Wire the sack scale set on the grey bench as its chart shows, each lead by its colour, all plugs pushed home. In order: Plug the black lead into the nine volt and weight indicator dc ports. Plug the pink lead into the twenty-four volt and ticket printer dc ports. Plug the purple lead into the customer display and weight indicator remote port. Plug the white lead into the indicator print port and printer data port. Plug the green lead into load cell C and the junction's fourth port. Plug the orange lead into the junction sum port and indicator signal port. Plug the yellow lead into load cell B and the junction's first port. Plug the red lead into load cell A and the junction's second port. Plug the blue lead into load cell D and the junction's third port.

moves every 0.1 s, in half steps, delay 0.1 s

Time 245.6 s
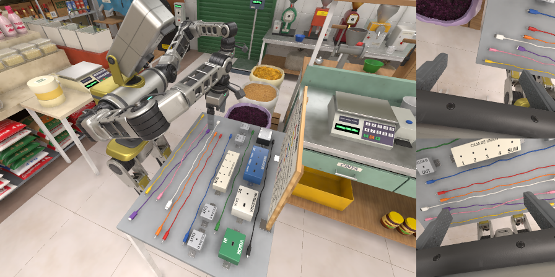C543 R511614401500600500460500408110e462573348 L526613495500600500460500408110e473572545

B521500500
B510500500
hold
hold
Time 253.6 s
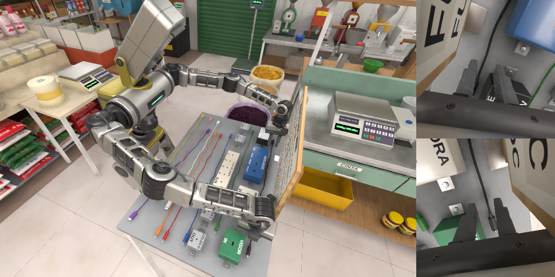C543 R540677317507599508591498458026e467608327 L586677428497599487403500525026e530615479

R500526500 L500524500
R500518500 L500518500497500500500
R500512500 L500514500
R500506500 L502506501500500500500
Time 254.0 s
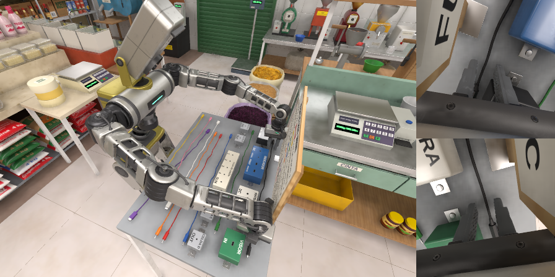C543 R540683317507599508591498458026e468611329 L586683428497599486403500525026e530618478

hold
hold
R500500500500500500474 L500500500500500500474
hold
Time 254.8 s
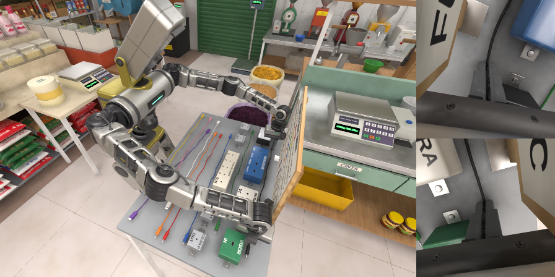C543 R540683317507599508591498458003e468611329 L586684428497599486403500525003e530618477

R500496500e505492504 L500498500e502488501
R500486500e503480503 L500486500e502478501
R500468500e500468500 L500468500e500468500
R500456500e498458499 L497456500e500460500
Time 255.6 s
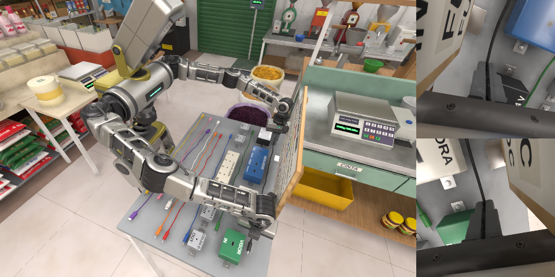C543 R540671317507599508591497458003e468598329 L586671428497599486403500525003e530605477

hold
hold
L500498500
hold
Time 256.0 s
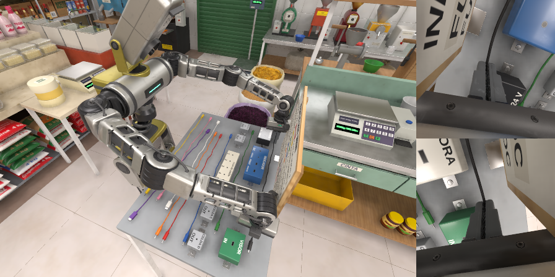C543 R540671317507599508591498458003e468598329 L586671428497599486403500525003e530604477

hold
R499494502 L499494502
R496486502 L496486502
R493470502 L493470502
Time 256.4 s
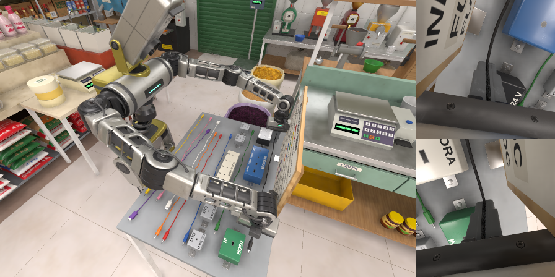C543 R540670317507599508591497458003e468597328 L586670428497599486403500525003e530603478

R489456504 L490458505
R484446507 L484448507
R477444509 L478444510
R473448511 L474446512
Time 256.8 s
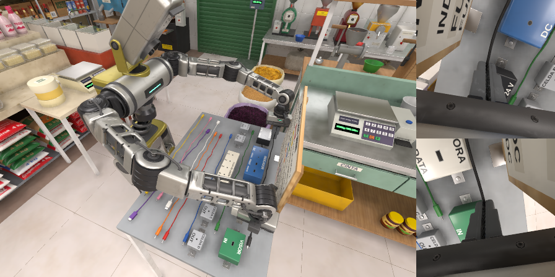C543 R537660319507599508591497458003e462589322 L583660429497599486403500525003e531599485

R471454512e468462476 L471452512
R475466511e473468482 L475464511
R484476507 L481478507
R490490502502500501500 L489490504
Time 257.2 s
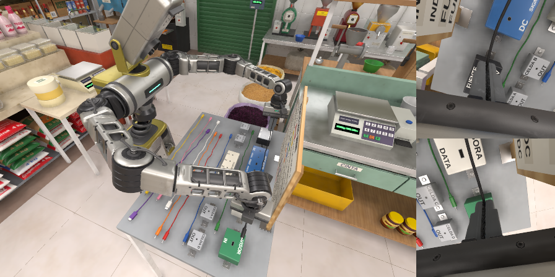C543 R531651321507599508591497458003e456583318 L577651432497599486403501525003e530596492

hold
hold
R500500500
B499500500
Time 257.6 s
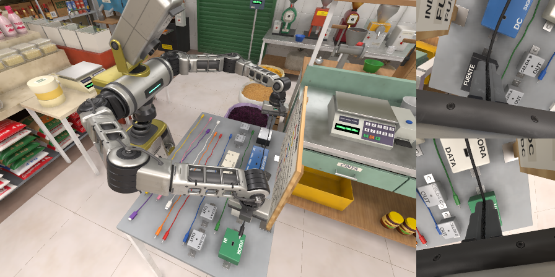C543 R531650321507599509591498458003e456583318 L576650432497599486403500525003e530595493

B492500500
B478500500
B465500500
B459500500
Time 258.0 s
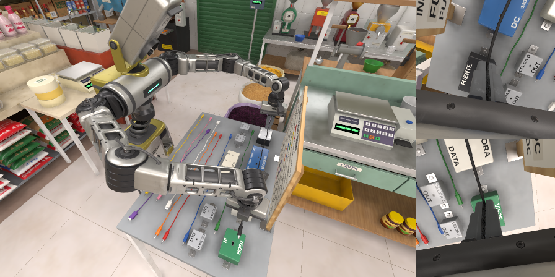C543 R526651323506599509591498458003e449583321 L572651434496599487403500525003e522595496

B463500500
B477500500
L504502498
hold
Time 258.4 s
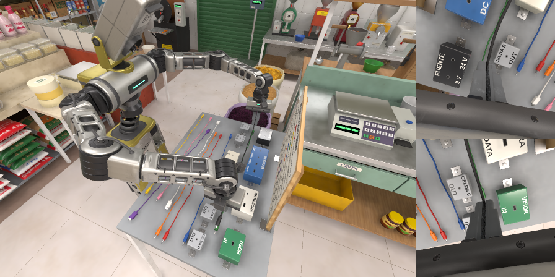C543 R513650329507599509591497458003e439583325 L559650440497599486403501525003e513595501

hold
hold
hold
hold
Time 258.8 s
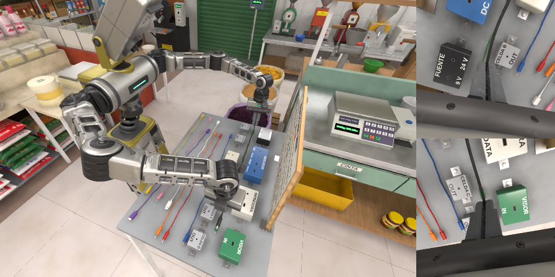C543 R514650328507599509591498458003e439583325 L560650439497599486403500525003e513595500

hold
R489502509 L489502509500502500500
R475504523500498500500 L473504522500504500500
R457506542 L452506541500506500500
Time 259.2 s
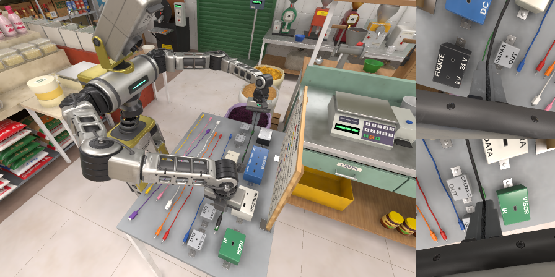C543 R513651329507599509591498458003e438583325 L559650440497599487403500526003e513595501

R439508556500496500500 L435510558500508500500
R426514569500496500500e451484474 L423516569499510502500
R422520573502496501500 L416520571500510503500
R429536563502496501500 L424536562502510501500
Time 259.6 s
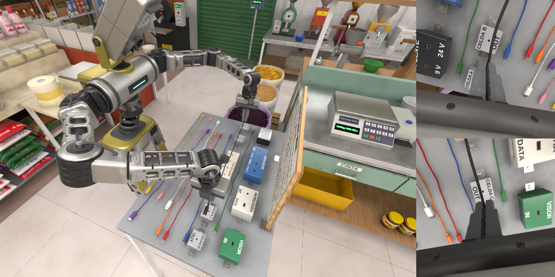C543 R499653343507599508592497460003e427580319 L544653453496599486405501532003e505597523

R440552546502496501500 L436552548502508501500
R455566528 L453566528e477512530
R470574511 L470574511499502502500e488512514
R481574497 L481574497
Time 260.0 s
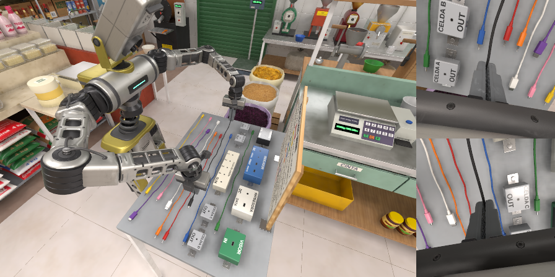C543 R487665352506599509593498462003e424585317 L532665462495599487407500536003e499600531

R488568490e503524500 L486568491500502500500
R492558488 L490558487
R495550488 L495550488
R496536489 L498536490
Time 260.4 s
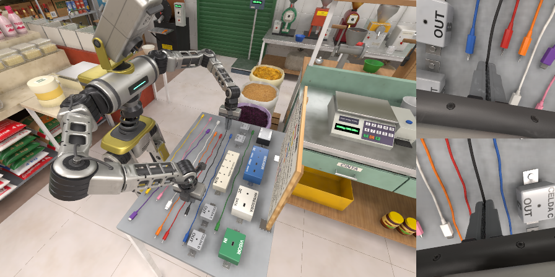C543 R485678350506599510593498462003e425589317 L529678460495599487407500538003e500604529

R496524492 L498524493
R498510496
hold
R500500500 L500500500
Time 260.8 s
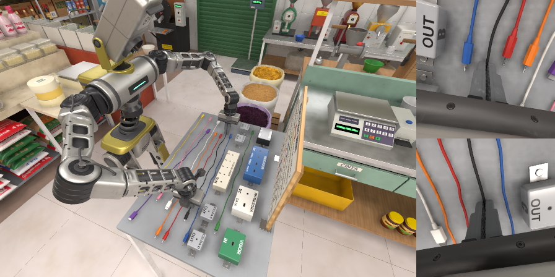C543 R484683348506599509593498462003e425592317 L529683459495599487407500537003e501606527

hold
hold
hold
hold
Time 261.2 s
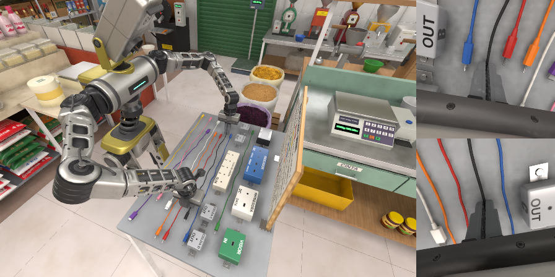C543 R484683348506599509593498462003e425592317 L529683459495599487407500537003e501606527

L503500500
hold
hold
hold
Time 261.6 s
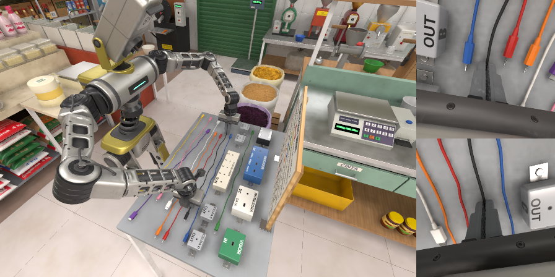C543 R484683348506599509593498462003e425592317 L529683459495599487407500537003e501606527

R500500500500500500518 L500500500500500500518
hold
hold
hold
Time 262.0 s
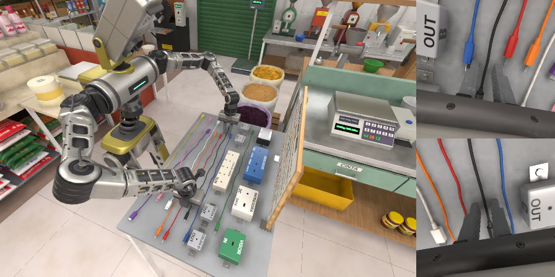C543 R484683348506599509593498462021e425592317 L529683459495599487407500537021e501606527

R500492500 L500492500
R500480500 L500480500
R498468496493500502500 L502468504507500498500
R496460492484500507503 L505458510518500494500
